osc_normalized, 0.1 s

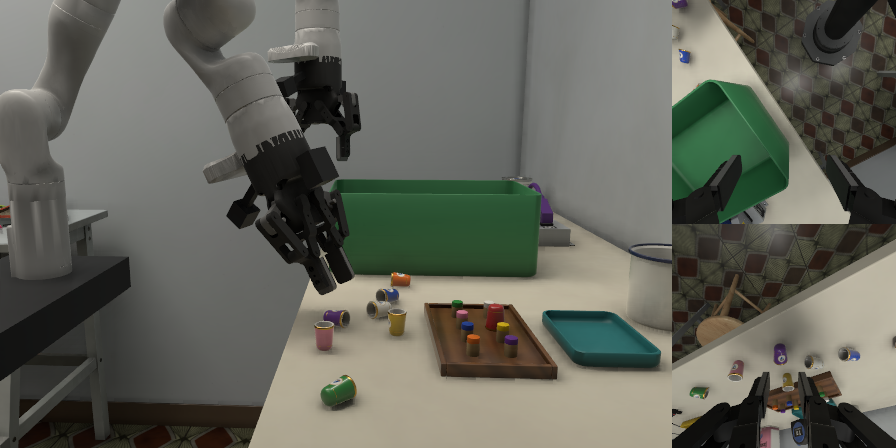R 610 -61 66, 44 -16 -88, 48 88 8, 31. L 572 264 167, 1 -8 -100, -83 55 -5, 85. Camera 655 -689 232, -6 98 -19, 100 6 0

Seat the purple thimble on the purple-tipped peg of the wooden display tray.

[-0.010, 0.004, -0.005, -0.017, -0.003, 0.016, 0.26, 0.000, 0.001, 0.000, 0.000, 0.000, 0.000, -1.00]
